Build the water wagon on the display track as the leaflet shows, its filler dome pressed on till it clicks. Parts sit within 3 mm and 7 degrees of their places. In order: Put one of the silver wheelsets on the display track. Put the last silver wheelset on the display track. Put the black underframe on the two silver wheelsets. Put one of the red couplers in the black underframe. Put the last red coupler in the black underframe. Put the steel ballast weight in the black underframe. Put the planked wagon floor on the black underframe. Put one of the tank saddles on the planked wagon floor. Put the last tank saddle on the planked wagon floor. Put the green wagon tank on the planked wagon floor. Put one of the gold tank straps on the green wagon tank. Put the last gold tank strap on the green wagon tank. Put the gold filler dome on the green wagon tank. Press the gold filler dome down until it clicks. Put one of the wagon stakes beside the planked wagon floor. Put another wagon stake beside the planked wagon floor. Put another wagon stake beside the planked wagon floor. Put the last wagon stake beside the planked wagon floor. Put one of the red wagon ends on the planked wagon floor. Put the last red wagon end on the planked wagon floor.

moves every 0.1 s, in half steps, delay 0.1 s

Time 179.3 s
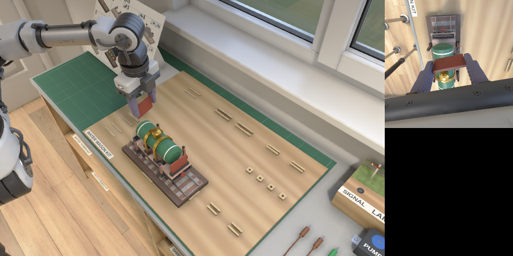C549 R455656402500600500565500576055e364607403

R483580503500518502500
R496570501500508500500
R500548500
R500528500
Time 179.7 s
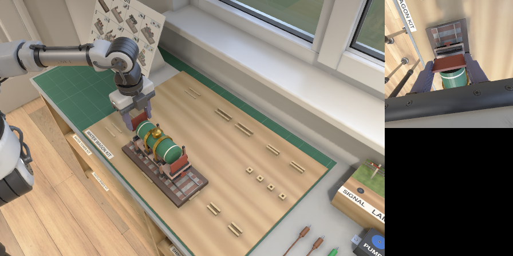C549 R451671403499600500574501568055e362615402

R500512500
hold
hold
hold
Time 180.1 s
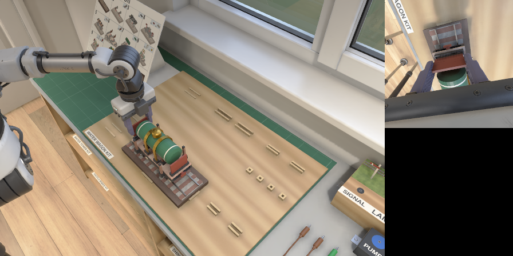C549 R451674403500600500574500568055e361616402

hold
R500504500502500502500
R502510502
R502514500
R500514500
R500514500
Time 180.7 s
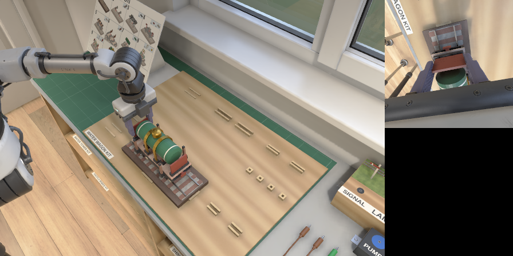C549 R452676403498600500574501568055e362617402

R500512500
R500508500
hold
hold
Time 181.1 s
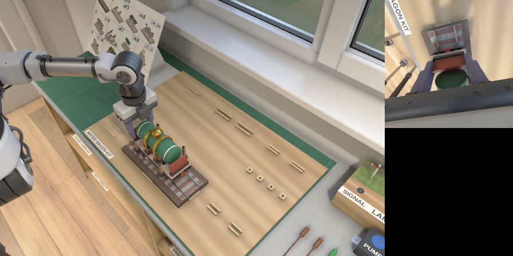C549 R452678403499600501574501568055e362618402

hold
hold
hold
hold
hold
R500500500500500500511
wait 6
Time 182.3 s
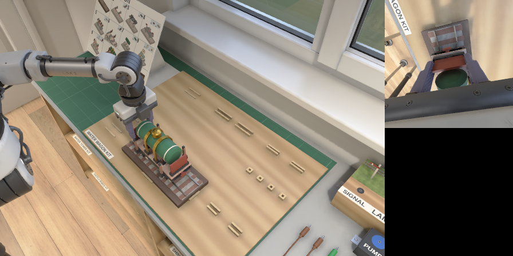C549 R452678403499600501574501568058e362618402

hold
R500496500
R500488500
R500476500
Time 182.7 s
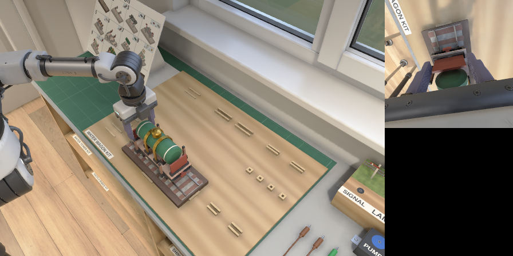C549 R452677403499600500574501568066e362618402

R500466502
R500452500500500500474e502468502
R500430500
R500410500
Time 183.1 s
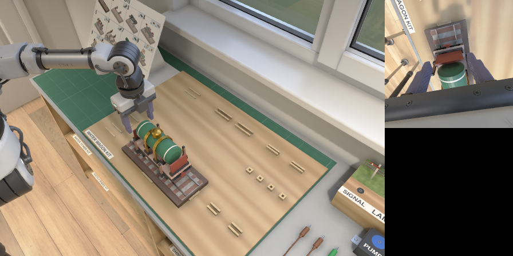C549 R451667403499600501574501568062e362612402

R500398500
R500400498498500498500e503448496
R500410498e501446494
R500424500e500438490
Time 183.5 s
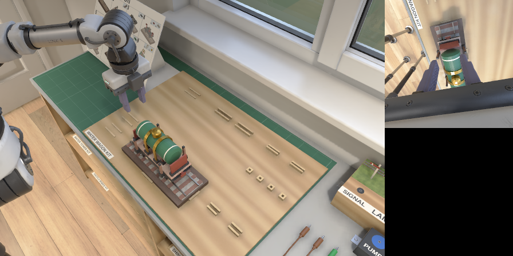C549 R451646403500600500574500568040e363602402

R500440500e499434485
R500458500e498454489
R500480500
hold
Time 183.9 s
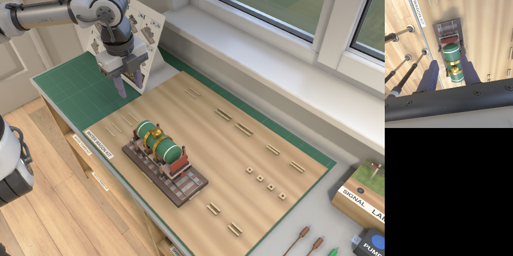C549 R451637403500600500574500568040e363592400

hold
R500500500
hold
hold
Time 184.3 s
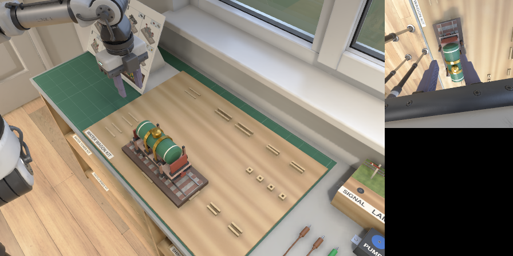C549 R451637403500600500574500568040e363592400

hold
hold
hold
hold
